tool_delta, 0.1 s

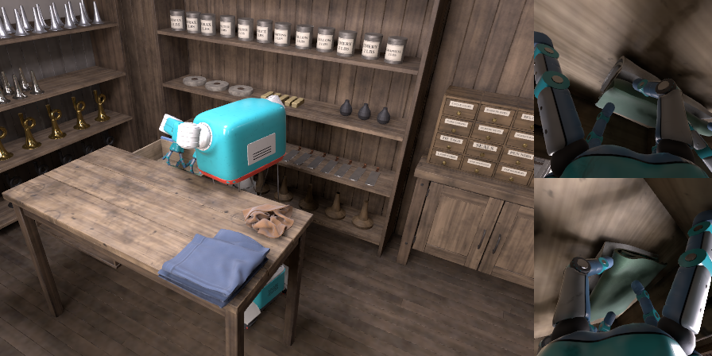R -359 1085 1911, -22 89 -39, -61 -44 -66, 40, tips 0 -27 123, 96 0 109, 0 27 123, -97 0 108. L -505 1083 1992, -23 89 -39, 61 44 65, 40, tips 0 27 123, 96 0 109, 0 -27 123, -96 0 109. Base. Camera 1774, 2 50 86, 100 -3 0

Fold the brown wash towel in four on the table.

R500506483503499500499t500501500i501500499m500500500r500500500 L502494484496501500501t500500500i499500500m500500500r500500500 B500500500
